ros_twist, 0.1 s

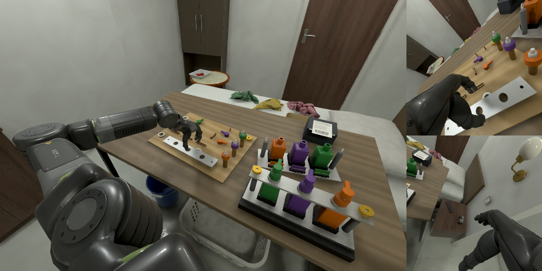R 362 -334 1192, 0 0 -100, 100 0 0, 96, tips 15 -12 123, 21 106 124, 4 106 125, -13 107 122, -28 104 102. L 337 559 914, 0 0 -100, -95 -32 0, 59, tips 15 -10 124, 24 -84 125, 6 -84 125, -10 -40 66, -22 -39 59. Base. Head 54 37. Camera 59 71 1397, 45 64 -62, 81 -59 -3

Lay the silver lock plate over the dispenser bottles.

right_twist: {linear: {x: 0.000, y: 0.000, z: 0.000}, angular: {x: 0.00, y: 0.00, z: 0.00}}
right_gripper: {position: 0.096}
right_thumb: {thumb_x: 0.000, thumb_y: 0.000, thumb_z: 0.000}
right_index: {index_x: 0.000, index_y: 0.000, index_z: 0.000}
right_middle: {middle_x: 0.000, middle_y: 0.000, middle_z: 0.000}
right_ring: {ring_x: 0.000, ring_y: 0.000, ring_z: 0.000}
right_little: {little_x: 0.000, little_y: 0.000, little_z: 0.000}
left_twist: {linear: {x: -0.043, y: 0.036, z: -0.037}, angular: {x: 0.01, y: 0.01, z: -0.05}}
left_gripper: {position: 0.060}
left_thumb: {thumb_x: 0.000, thumb_y: 0.000, thumb_z: 0.000}
left_index: {index_x: 0.000, index_y: 0.000, index_z: 0.000}
left_middle: {middle_x: 0.000, middle_y: 0.000, middle_z: 0.000}
left_ring: {ring_x: 0.000, ring_y: 0.000, ring_z: 0.000}
left_little: {little_x: 0.000, little_y: 0.000, little_z: 0.000}
cmd_vel: {linear: {x: 0.000, y: 0.000}, angular: {z: 0.00}}
head: {pan: 0.00, tilt: 0.00}
